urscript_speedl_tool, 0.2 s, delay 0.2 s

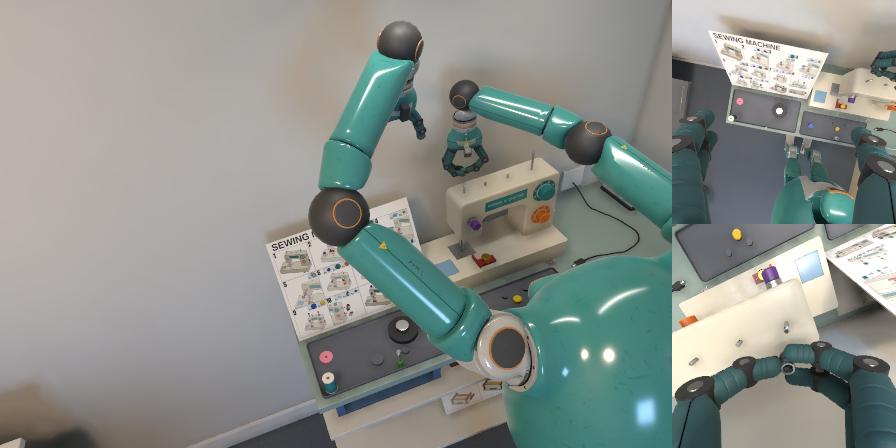R 219 814 1072, 1 100 0, -100 1 4, 1, tips 0 -11 129, 12 8 130, -12 8 131. L 19 534 828, -14 96 24, 90 2 43, 126, tips 0 75 145, 12 -74 147, -12 -74 147. Base. Camera 1136, -11 65 75, 99 17 0

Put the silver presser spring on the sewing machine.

speedl(in_tool([0.016, 0.004, 0.007, -0.02, -0.06, 0.00]), a=5) # right
rq_move(255) # right
set_thumb([0.000, 0.000, 0.000]) # right
set_index([0.000, 0.000, 0.000]) # right
set_middle([0.000, 0.000, 0.000]) # right
speedl(in_tool([0.000, 0.000, 0.000, 0.00, 0.00, 0.00]), a=5) # left
rq_move(0) # left
set_thumb([0.000, 0.000, 0.000]) # left
set_index([0.000, 0.000, 0.000]) # left
set_middle([0.000, 0.000, 0.000]) # left
set_base([0.000, 0.000, 0.00])
